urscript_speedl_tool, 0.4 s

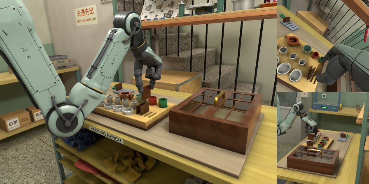R 22 200 723, -4 100 -4, 63 5 77, 32, tips 20 21 148, 20 90 150, 8 54 76, -13 51 67. Base. Camera 351, -2 29 96, 100 5 0

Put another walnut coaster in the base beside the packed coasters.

speedl(in_tool([-0.034, -0.015, 0.099, 0.02, 0.00, 0.00]), a=5)
rq_move(217)
set_thumb([0.000, 0.000, 0.000])
set_index([0.000, 0.000, 0.000])
set_middle([0.000, 0.000, 0.000])
set_ring([0.000, 0.000, 0.000])
set_base([0.000, 0.000, 0.000])
